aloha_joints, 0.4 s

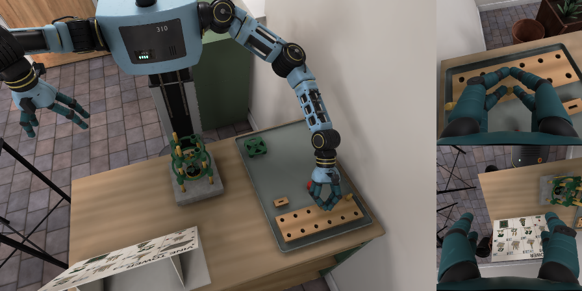R joints 124 53 -97 97 114 -108 -43, 443 -249 446, 0 0 -100, 0 100 0, 112, tips 19 -66 131, 19 66 131, -19 66 131, -19 -66 131. L joints 43 55 -56 54 94 -27 62, 639 479 73, 70 -10 -70, -14 -99 0, 0, tips 19 7 130, 19 -6 131, -19 -11 131, -19 13 131. Torso joints 772. Base. Camera 960 114 951, -59 4 -81, 16 99 -6
[0.753, 0.955, -0.985, 0.946, 1.643, -0.470, 1.074, 0.00, 0.019, 0.007, 0.130, 0.019, -0.006, 0.131, -0.019, -0.011, 0.131, -0.019, 0.013, 0.131, 2.173, 0.933, -1.686, 1.701, 1.982, -1.887, -0.758, 1.00, 0.019, -0.066, 0.131, 0.019, 0.066, 0.131, -0.019, 0.066, 0.131, -0.019, -0.066, 0.131, 0.772, 0.000, 0.000, 0.000]

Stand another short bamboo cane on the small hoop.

[0.810, 1.052, -1.046, 1.075, 1.615, -0.502, 1.181, 0.00, 0.019, 0.005, 0.130, 0.019, -0.002, 0.129, -0.019, -0.004, 0.129, -0.019, 0.006, 0.128, 2.173, 0.934, -1.686, 1.703, 1.982, -1.886, -0.757, 1.00, 0.019, -0.066, 0.131, 0.019, 0.066, 0.131, -0.019, 0.066, 0.131, -0.019, -0.066, 0.131, 0.772, 0.000, 0.000, 0.000]
